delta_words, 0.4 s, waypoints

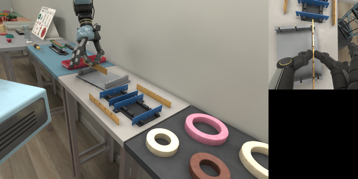R -179 278 800, 26 86 -44, -74 -11 -66, 0, tips 0 -11 175, 30 101 174, 0 9 177, -30 101 174. Camera 1262, 4 46 89, 100 -8 0

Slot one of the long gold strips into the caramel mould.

R right 63 down 8 away 64 ccw 5 open 1t500515493i500496502m500476487r500496502
